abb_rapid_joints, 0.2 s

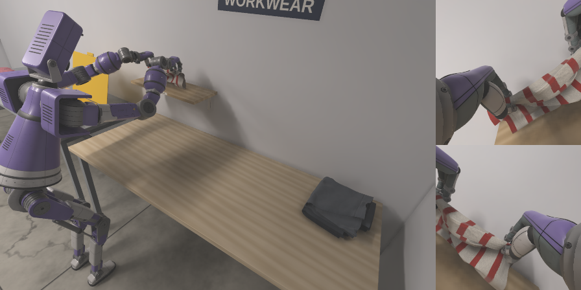R joints 98 17 -29 72 25 -58 16, 766 -131 1247, 63 11 -77, 76 13 64, 1, tips 16 32 125, 22 48 125, 3 48 126, -12 47 122. L joints 111 18 -60 68 25 -55 46, 770 58 1242, 64 -6 -77, -76 7 -64, 1, tips 16 -26 123, 20 -43 123, 4 -42 123, -13 -46 121. Torso joints 446. Base. Camera -371 -1121 1639, 74 42 -53, 53 -85 7
T_ROB_R: MoveAbsJ [98.0,16.9,-29.1,71.8,25.2,-58.1,16.4], vmax, fine, tool0;
T_ROB_R: g_MoveTo 1.3;
T_ROB_R: Set_thumb [15.9,31.6,124.5];
T_ROB_R: Set_index [21.9,47.9,124.9];
T_ROB_R: Set_middle [2.7,47.9,126.0];
T_ROB_R: Set_ring [-12.3,47.3,121.6];
T_ROB_L: MoveAbsJ [111.2,17.8,-60.3,68.2,24.8,-55.2,46.0], vmax, fine, tool0;
T_ROB_L: g_MoveTo 1.5;
T_ROB_L: Set_thumb [16.1,-25.8,122.9];
T_ROB_L: Set_index [20.3,-42.5,122.7];
T_ROB_L: Set_middle [3.7,-42.0,123.2];
T_ROB_L: Set_ring [-12.8,-46.5,121.2];
Set_torso [445.6];
Set_base [0.0,0.0,0.0];

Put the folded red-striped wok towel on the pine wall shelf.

T_ROB_R: MoveAbsJ [100.8,14.3,-29.7,62.0,25.9,-53.5,13.4], vmax, fine, tool0;
T_ROB_R: g_MoveTo 0.0;
T_ROB_R: Set_thumb [18.5,64.5,110.0];
T_ROB_R: Set_index [18.4,30.4,116.2];
T_ROB_R: Set_middle [5.0,38.1,120.3];
T_ROB_R: Set_ring [-12.2,47.0,121.4];
T_ROB_L: MoveAbsJ [112.5,13.6,-60.4,57.5,26.5,-50.1,42.1], vmax, fine, tool0;
T_ROB_L: g_MoveTo 0.0;
T_ROB_L: Set_thumb [17.4,-50.1,114.9];
T_ROB_L: Set_index [18.8,-29.7,115.6];
T_ROB_L: Set_middle [4.9,-38.1,120.1];
T_ROB_L: Set_ring [-12.8,-46.4,121.2];
